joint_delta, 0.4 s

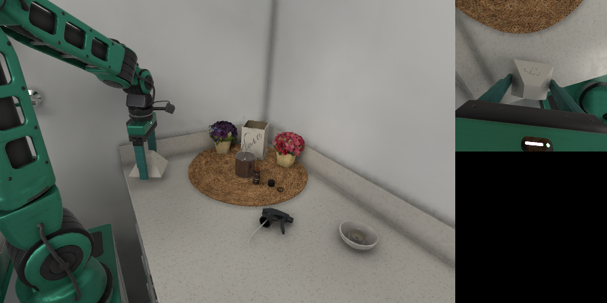R joints -21 -6 24 130 -3 55 75, 502 202 952, 0 0 -100, -46 -89 0, 100. Camera 403 -552 1372, 41 80 -45, 89 -45 2

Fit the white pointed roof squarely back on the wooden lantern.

R521487472376475637478494
